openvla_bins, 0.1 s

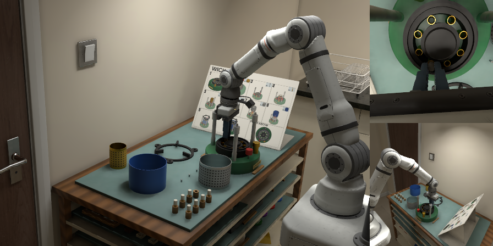R 161 43 1830, -4 93 37, -46 31 -83, 11. Base. Camera 815, 5 -93 -36

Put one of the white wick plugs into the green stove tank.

129 128 128 128 128 128 16 128 128 128
